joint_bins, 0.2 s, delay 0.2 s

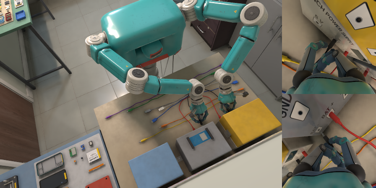R joints 100 1 -97 60 70 -66 -88, 554 92 39, 55 -4 -83, -83 5 -55, 0, tips 0 24 80, 9 0 120, 0 -5 96, -9 0 118. L joints 104 55 -124 107 50 -42 -79, 563 260 34, 58 3 -81, 81 4 58, 0, tips 0 -24 79, 13 0 123, 0 5 96, -14 0 123. Torso joints 423. Base. Camera 774 -205 1021, -46 6 -89, 36 92 -13

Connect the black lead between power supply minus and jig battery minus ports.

127 127 129 124 129 130 123 0 128 128 128 128 128 128 128 128 128 128 128 128 128 128 128 128 128 128 128 0 128 128 128 128 128 128 128 128 128 128 128 128 128 128 128 128
